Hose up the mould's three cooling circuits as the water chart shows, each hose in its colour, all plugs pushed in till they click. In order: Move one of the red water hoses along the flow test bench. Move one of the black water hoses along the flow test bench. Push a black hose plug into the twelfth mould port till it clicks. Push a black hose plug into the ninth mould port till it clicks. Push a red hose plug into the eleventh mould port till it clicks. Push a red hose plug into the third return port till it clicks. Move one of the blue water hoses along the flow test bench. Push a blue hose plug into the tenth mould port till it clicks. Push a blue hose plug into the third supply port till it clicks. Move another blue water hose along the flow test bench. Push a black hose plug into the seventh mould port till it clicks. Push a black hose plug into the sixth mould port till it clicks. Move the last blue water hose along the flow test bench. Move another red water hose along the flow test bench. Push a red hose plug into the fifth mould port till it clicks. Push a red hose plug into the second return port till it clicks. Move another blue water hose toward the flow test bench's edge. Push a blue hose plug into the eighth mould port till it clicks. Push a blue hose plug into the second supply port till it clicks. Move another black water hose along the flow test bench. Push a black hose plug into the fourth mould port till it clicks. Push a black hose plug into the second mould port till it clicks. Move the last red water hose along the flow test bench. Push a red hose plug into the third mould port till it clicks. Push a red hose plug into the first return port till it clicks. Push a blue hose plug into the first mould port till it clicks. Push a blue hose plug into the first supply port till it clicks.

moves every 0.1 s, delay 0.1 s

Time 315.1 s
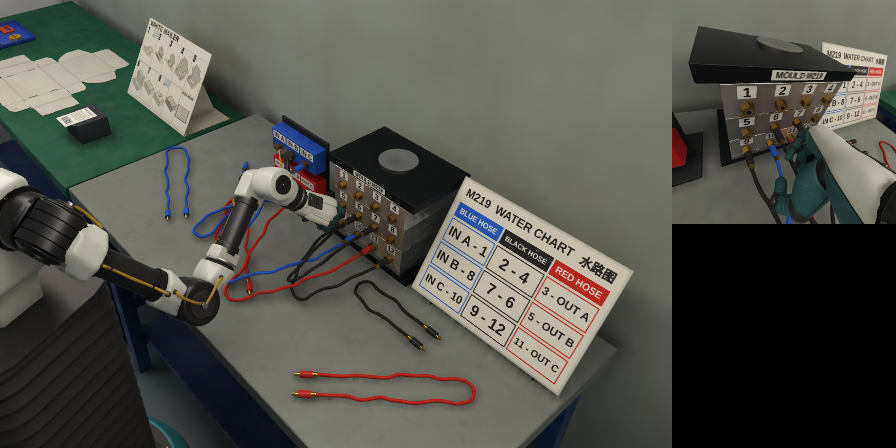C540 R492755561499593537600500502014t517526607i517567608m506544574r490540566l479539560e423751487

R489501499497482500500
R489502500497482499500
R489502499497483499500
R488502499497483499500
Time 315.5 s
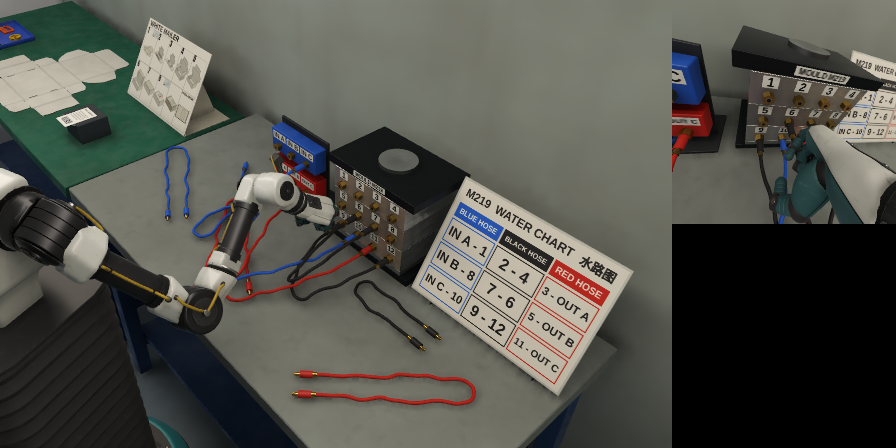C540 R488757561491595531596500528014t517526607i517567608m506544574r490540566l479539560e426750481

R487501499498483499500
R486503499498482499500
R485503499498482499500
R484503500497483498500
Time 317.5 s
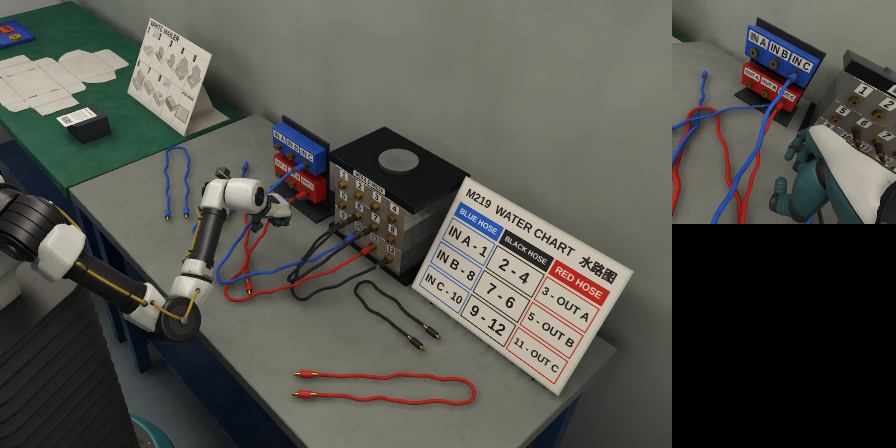C540 R450762568482597517568500574014t517526607i517567608m506544574r490540566l479539560e408750478

B480553519
B480552519
B482548517
B484543516
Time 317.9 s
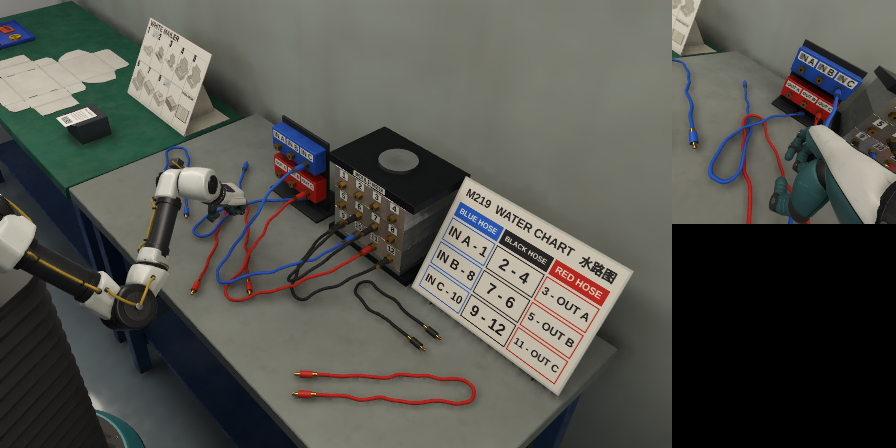C540 R422761578481597516564500577014t517526607i517567608m506544574r490540566l479539560e386750485

B486536513
B490525509
B495514505
hold
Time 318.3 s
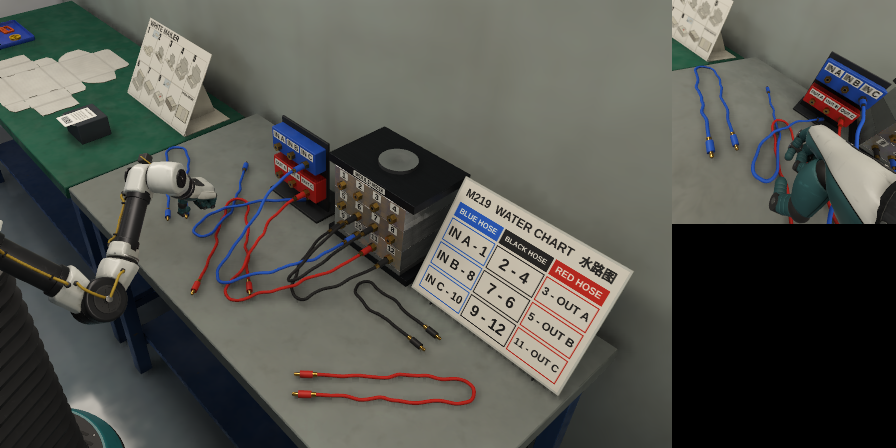C540 R407761582481597515561500579014t517526607i517567608m506544574r490540566l479539560e374750488

hold
hold
hold
hold
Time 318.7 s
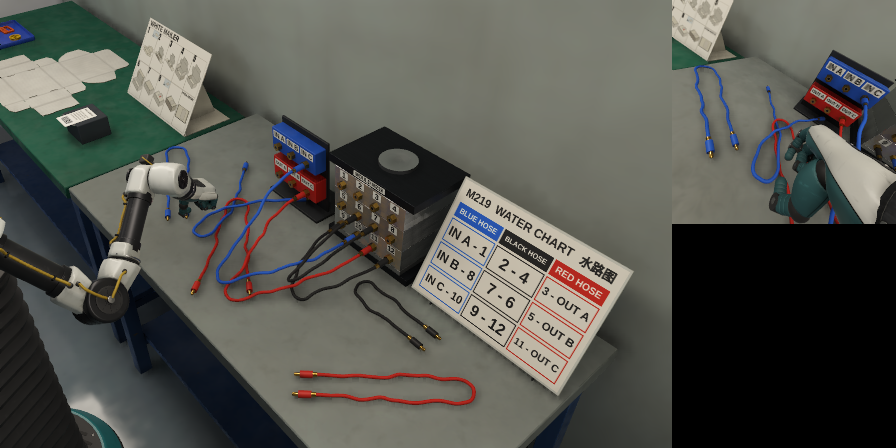C540 R409762582480597515561500579014t517526607i517567608m506544574r490540566l479539560e374750488

hold
hold
hold
hold
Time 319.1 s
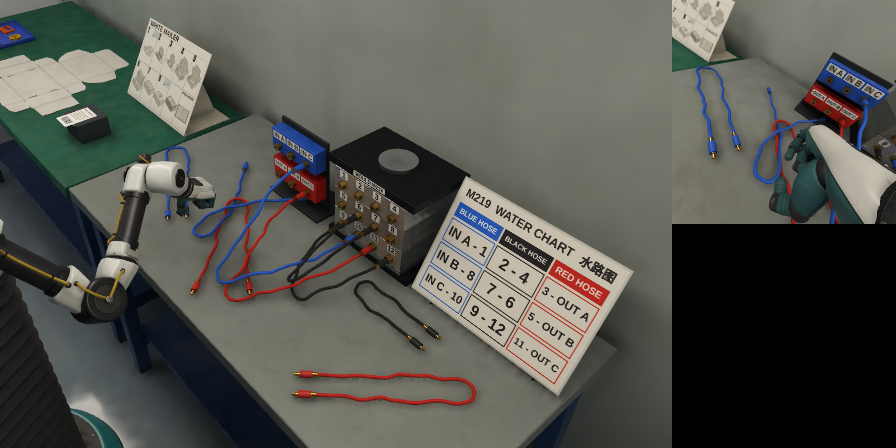C540 R408762582481597515561500579014t517526607i517567608m506544574r490540566l479539560e374750488

hold
R498512503t500502500i500499500
R497525505t500503499i500497499m500500499r500500499l500500499
R496532506t500503500i500497500m499500500r500500501l501500500
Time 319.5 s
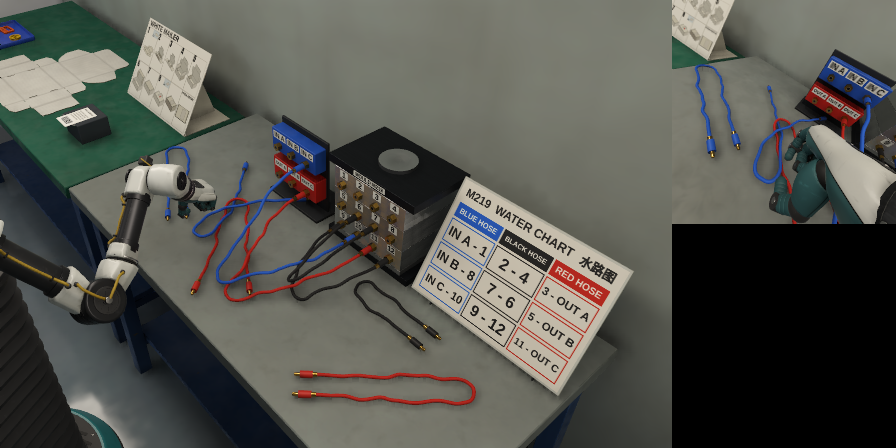C540 R408767583480597515561500579012t517528606i517566607m506544574r490540566l478539560e371752489

R497532506t500504499i500496499m500500499r500500499l501500499
R497532506t500501500i500499500m500500501r500500501l501500500
R497531505t500502499i500497499m500500499r500500499l500500499
R497530504500500499500t500498501i500501501m500500501r500500501l500500501
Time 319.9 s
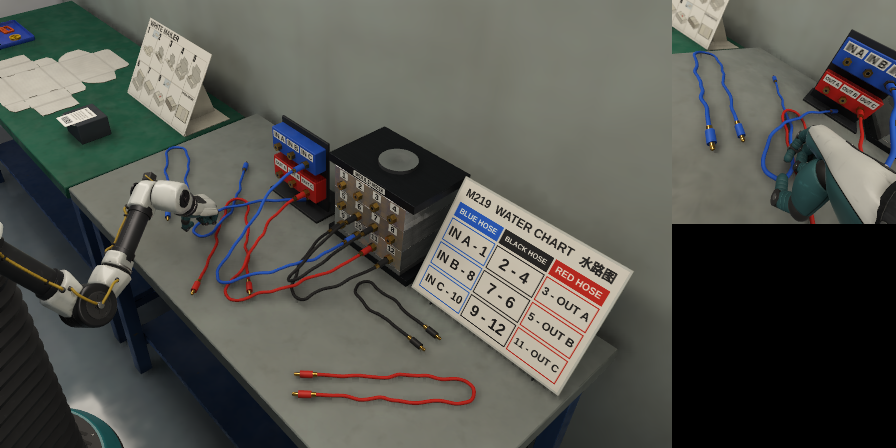C540 R407781586480597515561500579008t517531606i518564607m506543574r490540566l479539559e364757492

R498526502
R499519501
R499513500
hold
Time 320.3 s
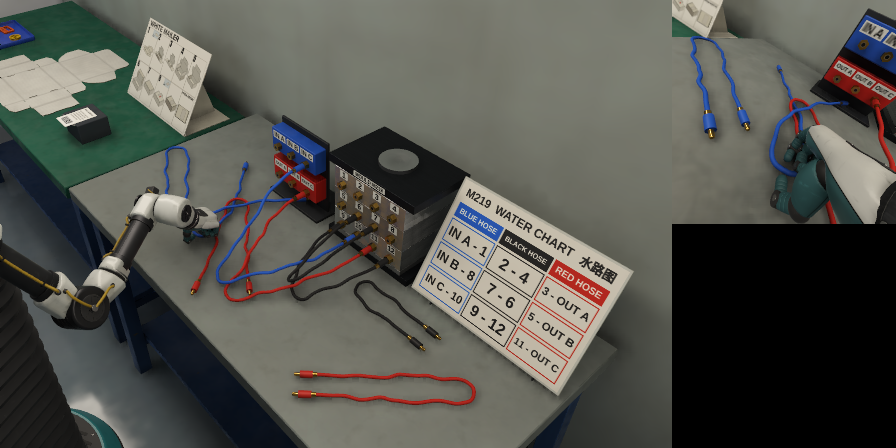C540 R407790587481597515561500579010t517529607i518565608m506543574r490540566l479539560e360759492

hold
R499500499
hold
Rt500505500i500495500
hold
R499499500i501495500
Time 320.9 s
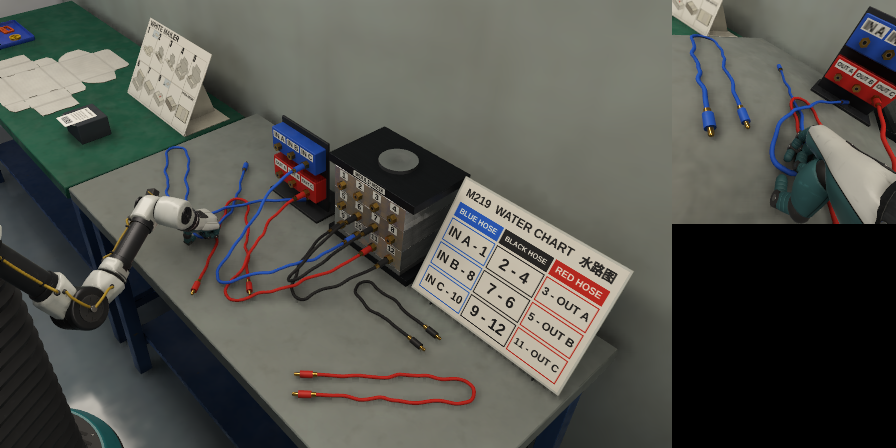C540 R407791586481597515561500579007t518531606i518562608m506543574r490540567l479539560e360760492

Ri501495500
Rt500501500i501495500
Rt500502500i500495500
Rt500503500i500495500
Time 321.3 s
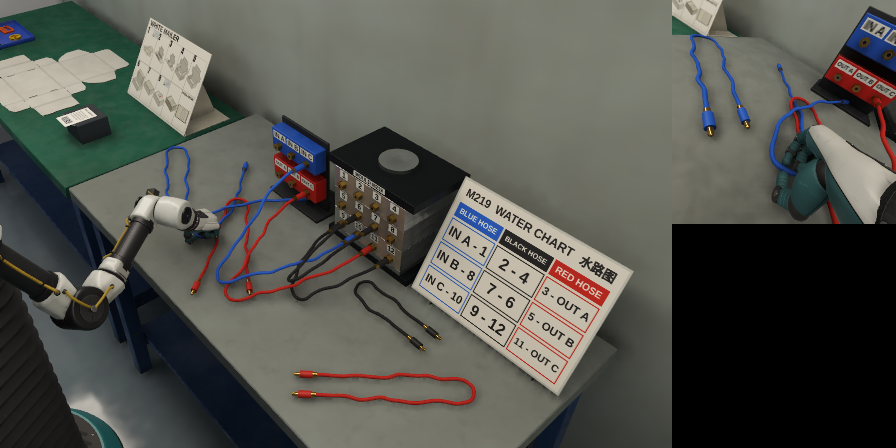C540 R407791586481597515561500579001t518534606i519556608m506543574r490540567l479539560e360760492

Rt500504500i501495499
Rt500502500i501494499
Rt500504498i501495497r500500499l500500499
Rt501511493i502488492m500500497r500500497l500500497
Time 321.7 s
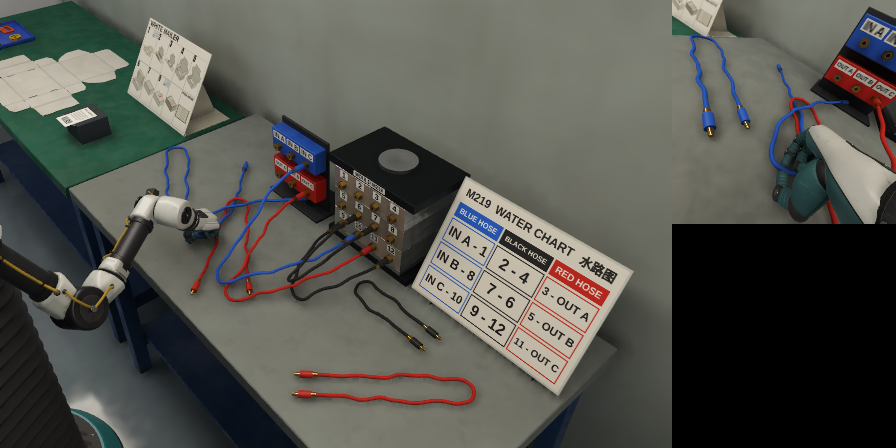C540 R407790586481597515561500579000t518534607i519554609m506543574r490540566l479539560e360759492

Rt502518489i504483487
Rt502519488i504482487m500500497r500500497l501500497
Rt502519489m500500497r500500497l501501497
Rm500500497r500500497
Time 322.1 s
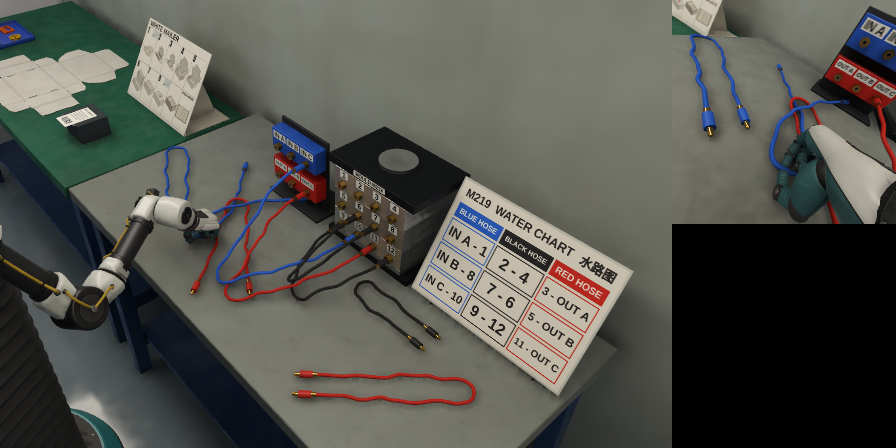C540 R407791586481597515561500579000t518536606i519554608m506544570r490540562l479540556e360760492

Rm500500497r500500497l500500498
Rm500500497r500501497l500500498
Rm500500497l500500498
R499497500m500500497r500501497l500501498
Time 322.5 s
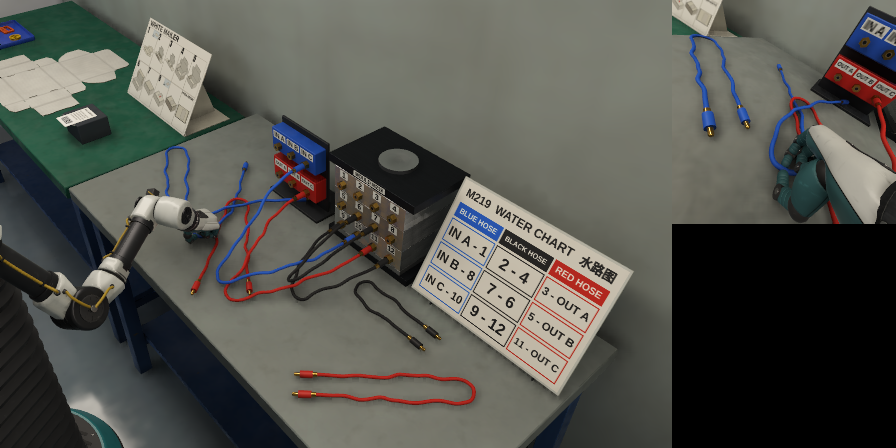C540 R407791586481597515561500579000t518536606i519554608m506544566r490541559l479540553e360760492

R499488500m500500497l500501498
R499476500501500499500m500501498r500501498
R499463501503500498500t501515492i503486491m500501498l500501499
R500454502504500497500t501510495i502490494m500501498r500501499l500501499
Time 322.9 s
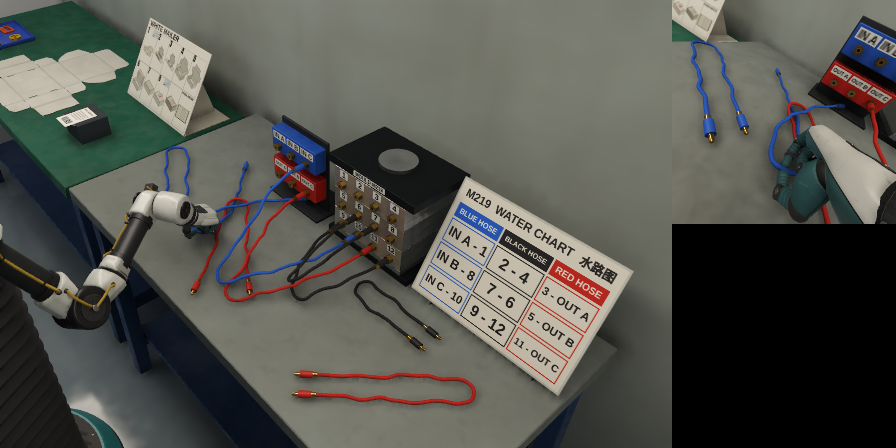C540 R407783587482597517561498579000t518536606i519554608m506544563r490542556l478541551e363758492

R500447503506499495500t501509496i502491495r499501499
R501444503507499494500r499502499
R501444503508500494500
R501443503509500494500m500500501
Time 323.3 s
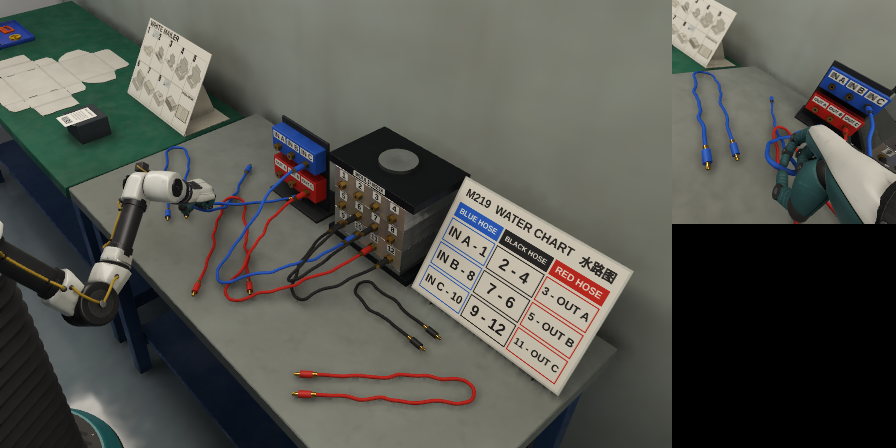C540 R408761588490596526560485578000t519536607i521554609m506545562r490543555l478542550e369754491

R501443504509500494500
R502444504508500494500
R502445505508500494500
R502445505509500493500t500510495i500490494
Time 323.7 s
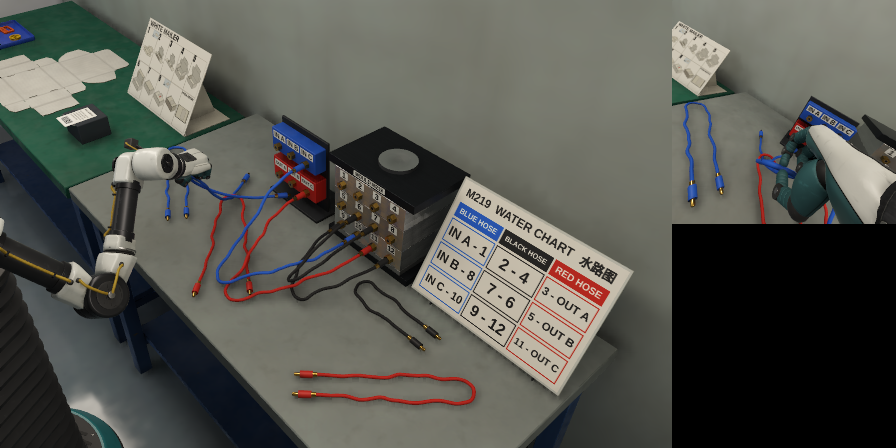C540 R410738591498593537558471576000t519536607i521554609m506545563r489544555l478542550e375748493

R503444505509500493500t500512493i500488492
R503445506508500494500t501514492i502486491
R504444507508500494500t502516491i504485490
R504445508507500495500t502517489i504483488
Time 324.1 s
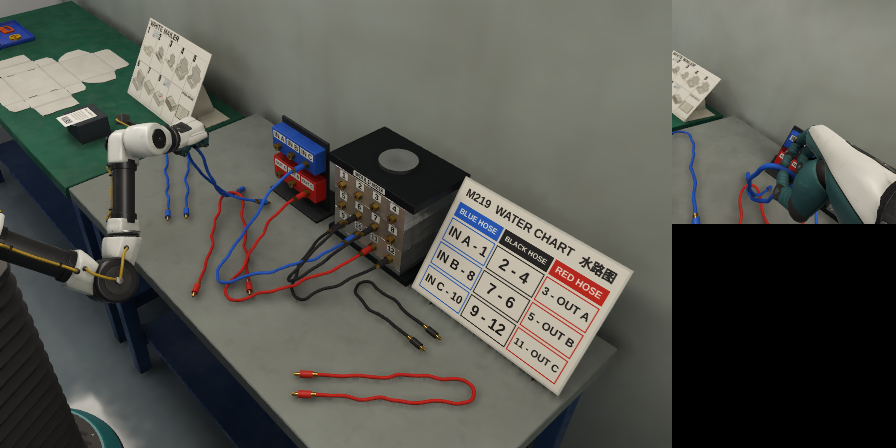C540 R412715594507587548555456571000t518536606i519554609m506545563r489544555l478542550e380742500

R505446509506500496500t502519488i504482487
R506449510505500496500
R505453509504500497500t502517490i504483489
R504461507503500498500t502518489i504483488
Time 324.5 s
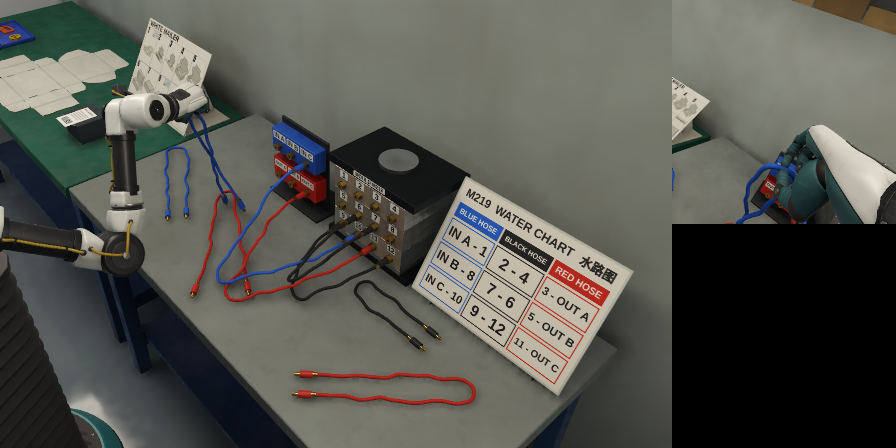C540 R415694598511583554553449568000t518536606i519554609m506545563r489544555l478542550e381733514

R502475503t502519488i504482487
R500490500
hold
hold
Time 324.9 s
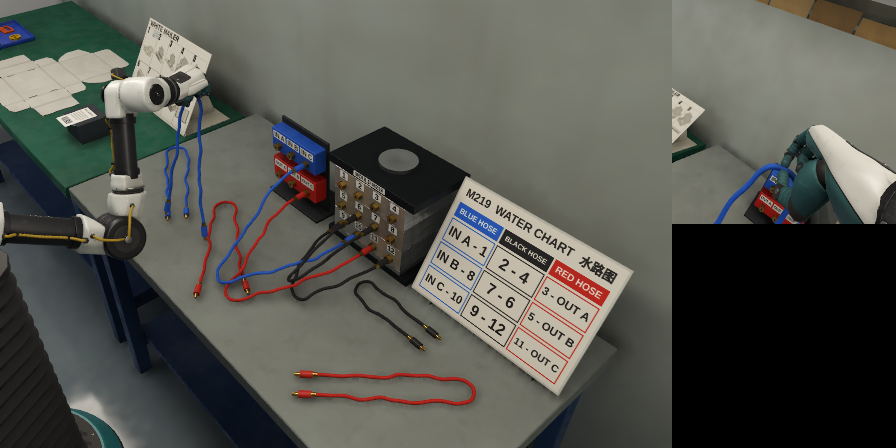C540 R417688599512582555552447567000t518536606i519554609m506545563r489544555l478542550e381730518

hold
hold
hold
hold
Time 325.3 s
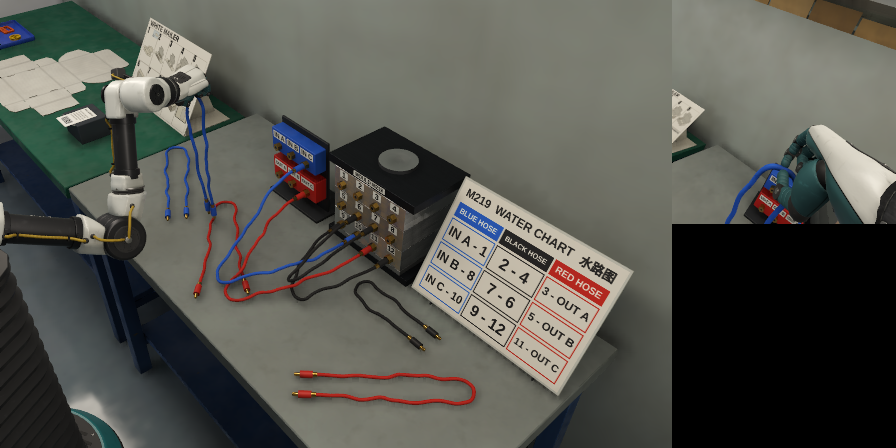C540 R417688599512582555552447567000t518536606i519554609m506545563r489544555l478542550e381730518

hold
hold
hold
hold
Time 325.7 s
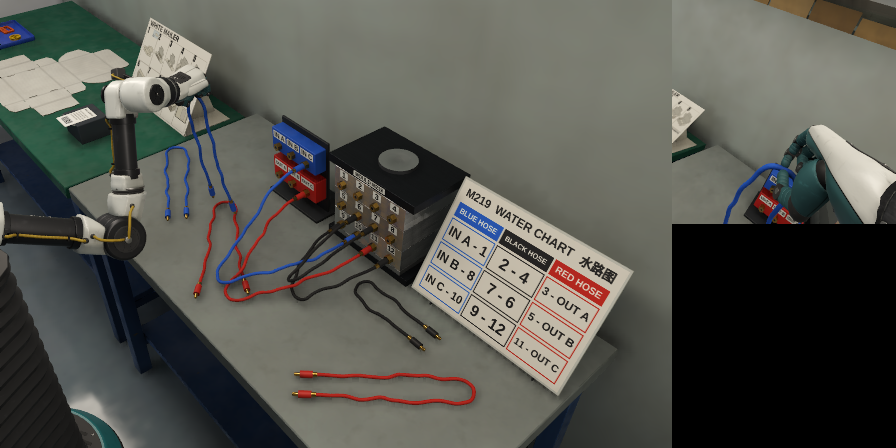C540 R417688599512582555552447567000t518536606i519554609m506545563r489544555l478542550e381730518

R498498500
hold
hold
hold
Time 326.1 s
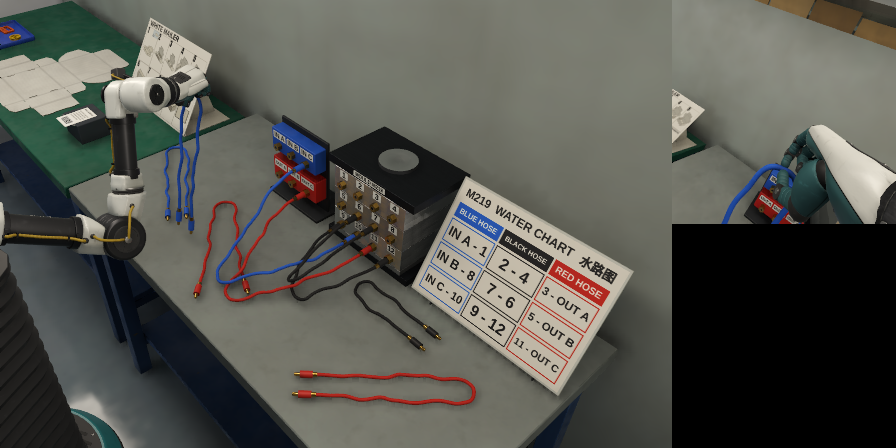C540 R416688599512582555552447567000t518536606i519554609m506545563r489544555l478542550e381730519

hold
hold
hold
hold
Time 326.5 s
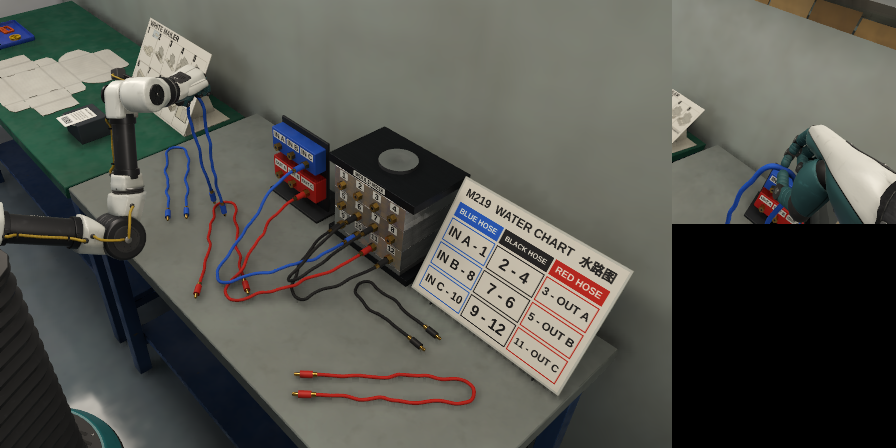C540 R417688599512582555552447567000t518536606i519554609m506545563r489544555l478542550e381730519

hold
hold
hold
hold
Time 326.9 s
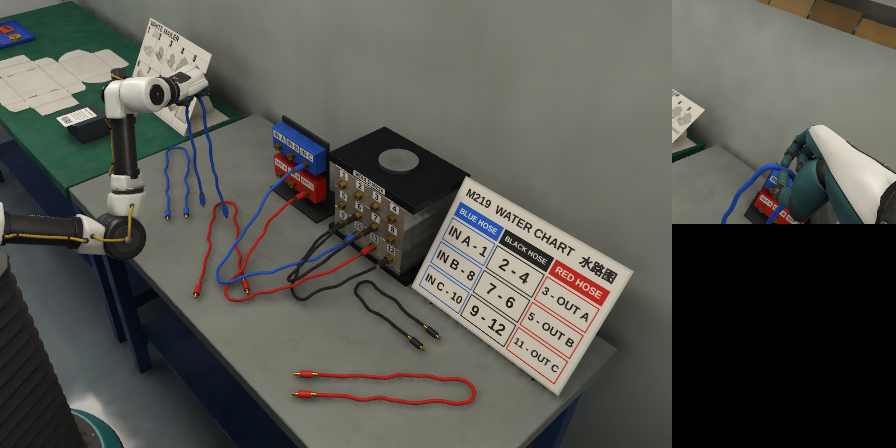C540 R416688599512582555552447567000t518536606i519554609m506545563r489544555l478542550e381730519

hold
hold
hold
hold
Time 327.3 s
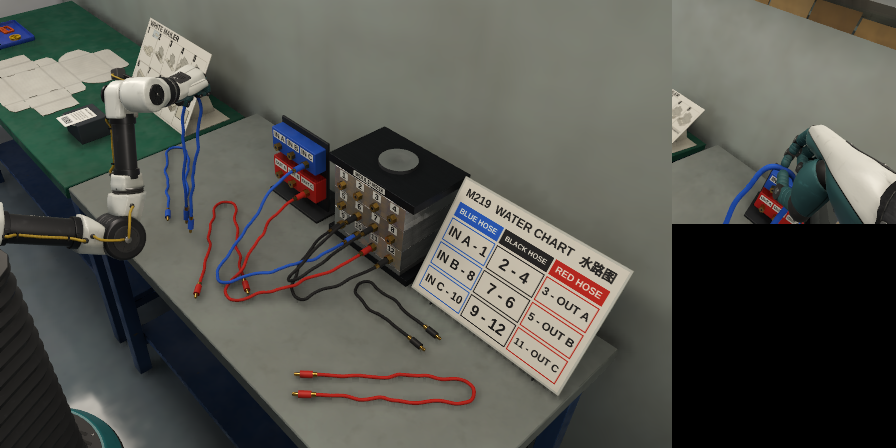C540 R416688599512582555552447567000t518536606i519554609m506545563r489544555l478542550e381730519

hold
hold
hold
hold
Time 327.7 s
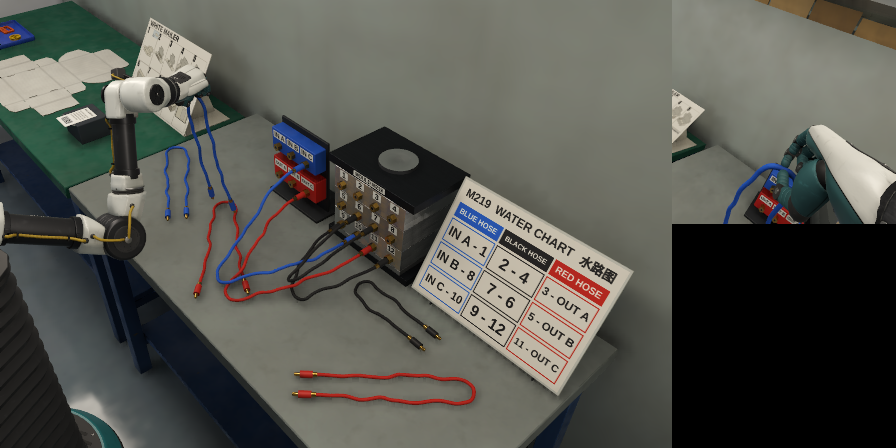C540 R417688599512582555552447567000t518536606i519554609m506545563r489544555l478542550e381730519

hold
hold
hold
hold
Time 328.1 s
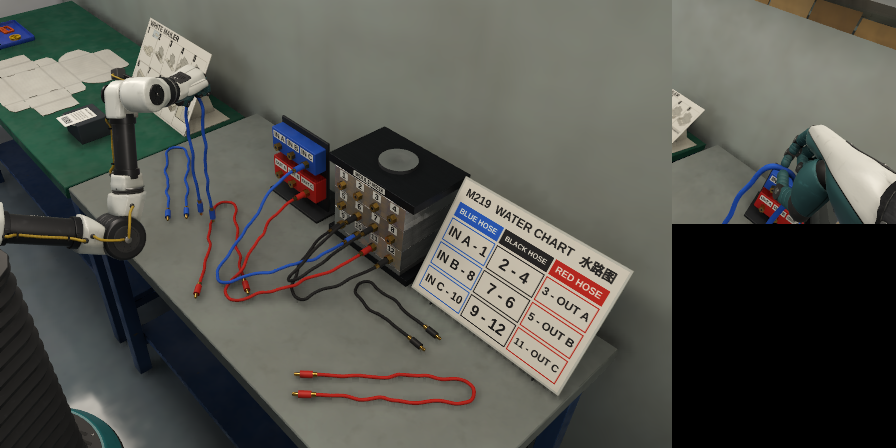C540 R416688599512582555552447567000t518536606i519554609m506545563r489544555l478542550e381730519

hold
hold
hold
hold
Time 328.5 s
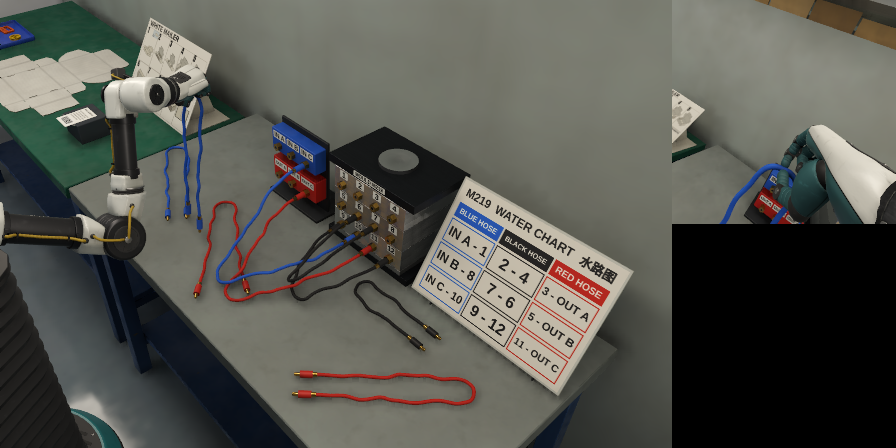C540 R416688599512582555552447567000t518536606i519554609m506545563r489544555l478542550e381730519

hold
hold
hold
hold
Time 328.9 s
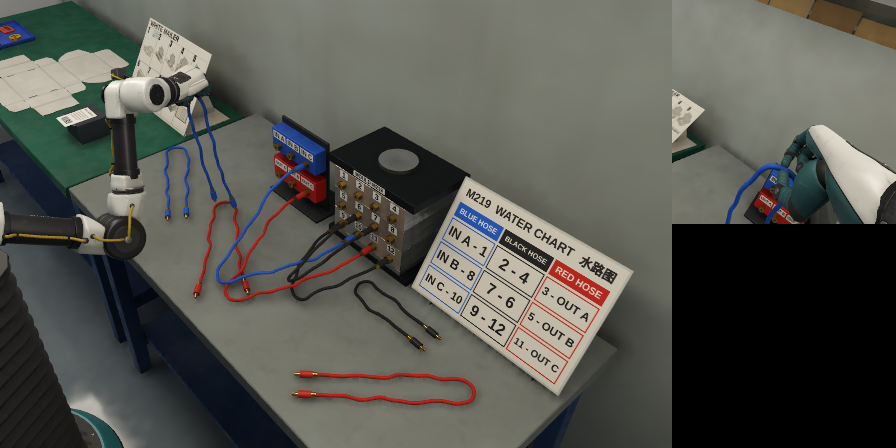C540 R417688599512582555552447567000t518536606i519554609m506545563r489544555l478542550e381730519

hold
hold
hold
hold
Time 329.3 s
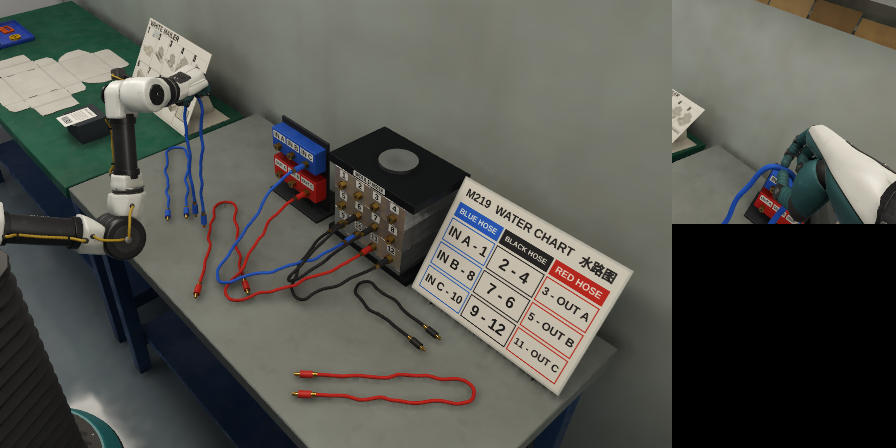C540 R416688599512582555552447567000t518536606i519554609m506545563r489544555l478542550e381730519

hold
hold
hold
hold
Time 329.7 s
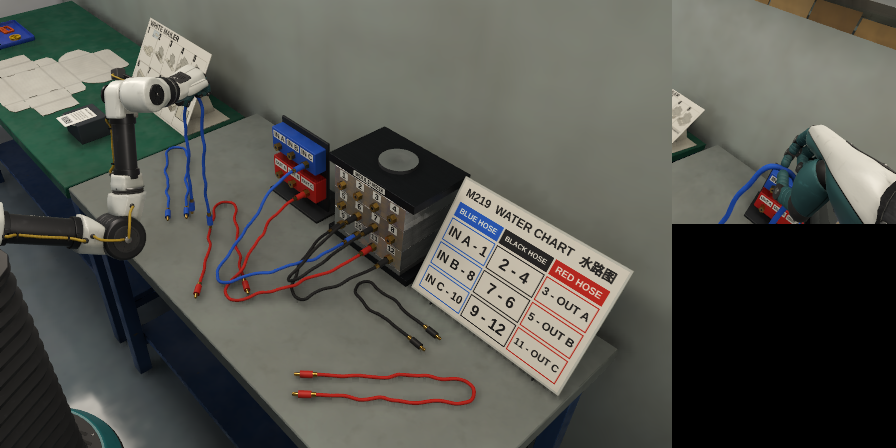C540 R416688599512582555552447567000t518536606i519554609m506545563r489544555l478542550e381730519

hold
hold
hold
hold
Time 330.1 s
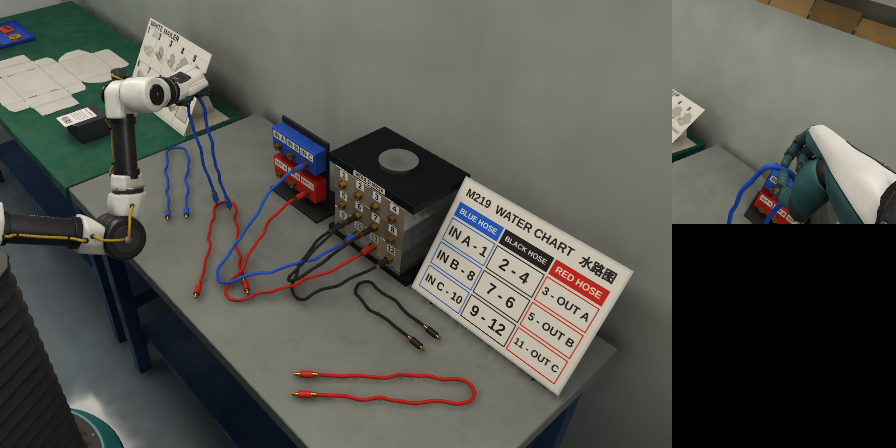C540 R416688599512582555552447567000t518536606i519554609m506545563r489544555l478542550e381730519

hold
hold
hold
hold
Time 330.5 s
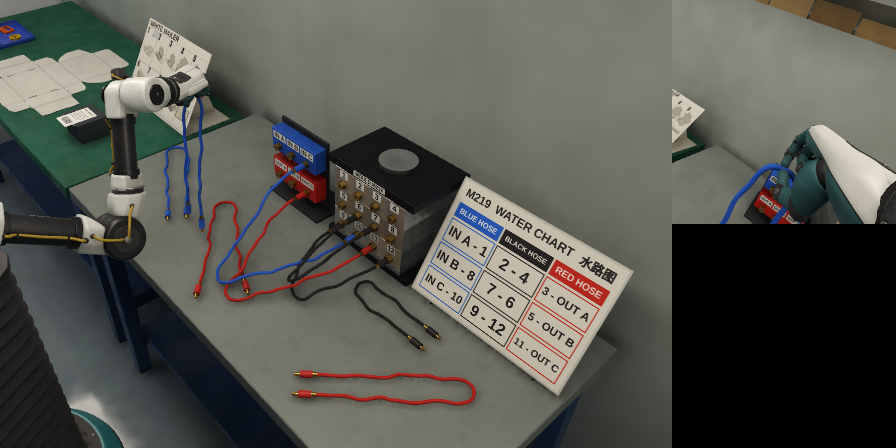C540 R416688599512582555552447567000t518536606i519554609m506545563r489544555l478542550e381730519

hold
hold
hold
hold
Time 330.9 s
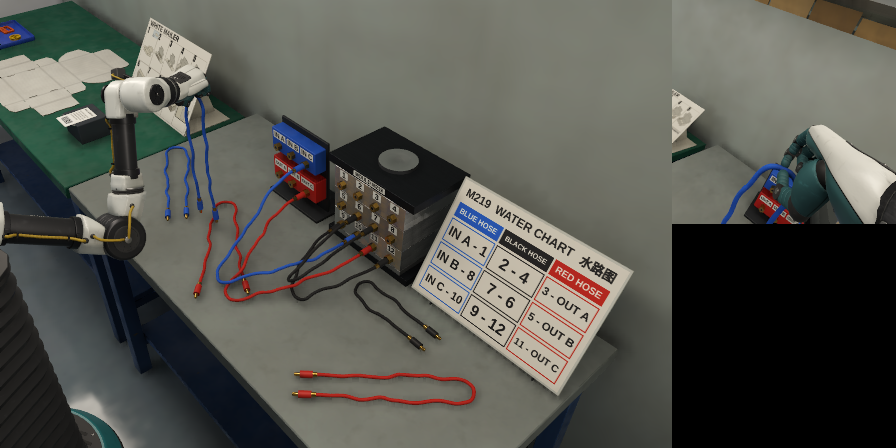C540 R416688599512582555552447567000t518536606i519554609m506545563r489544555l478542550e381730519

hold
hold
hold
hold
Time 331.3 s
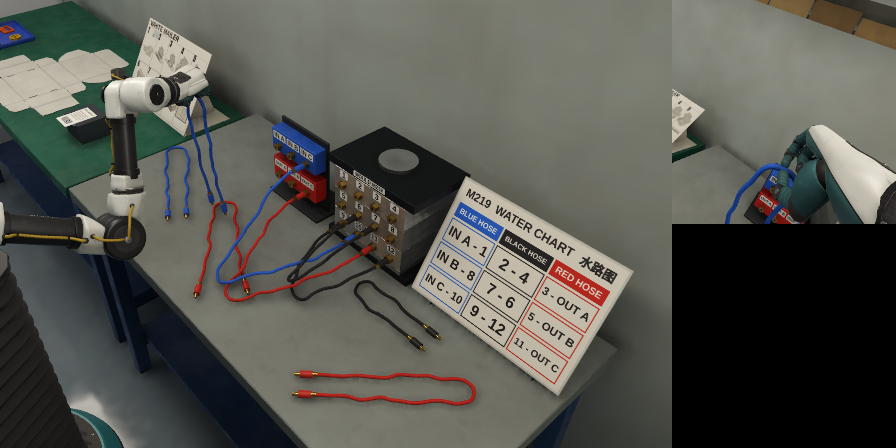C540 R416688599512582555552447567000t518536606i519554609m506545563r489544555l478542550e381730519

hold
hold
hold
hold
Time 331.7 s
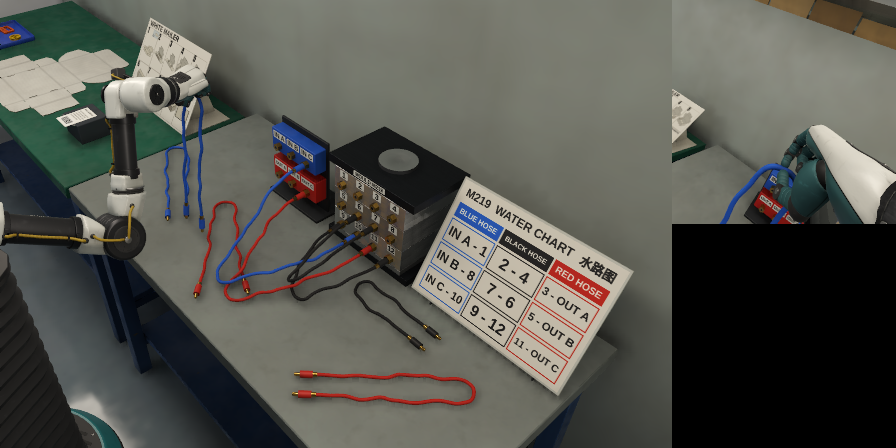C540 R416688599512582555552447567000t518536606i519554609m506545563r489544555l478542550e381730519

hold
hold
hold
hold
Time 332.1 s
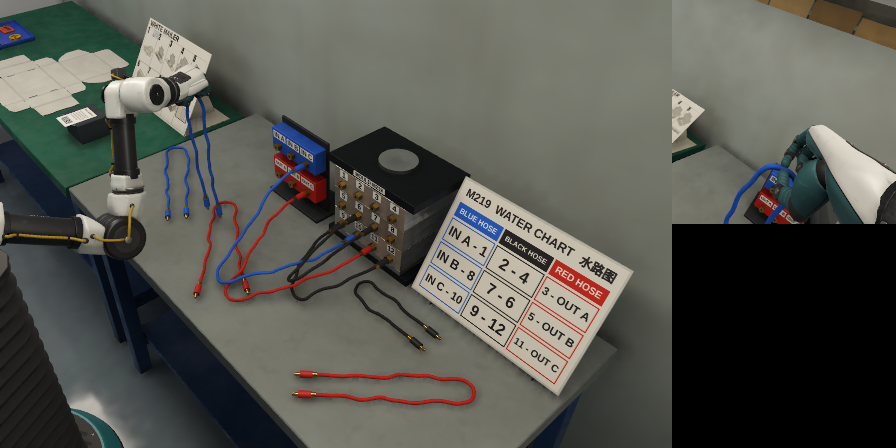C540 R416688599512582555552447567000t518536606i519554609m506545563r489544555l478542550e381730519

hold
hold
hold
hold
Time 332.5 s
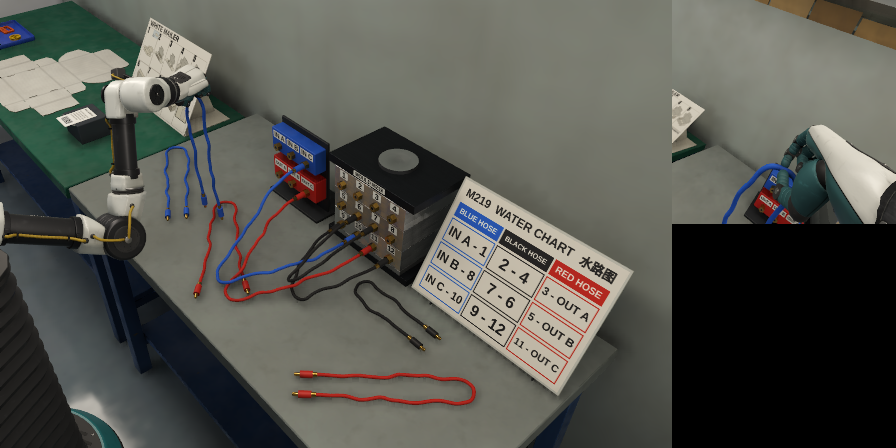C540 R416688599512582555552447567000t518536606i519554609m506545563r489544555l478542550e381730519

hold
hold
hold
hold
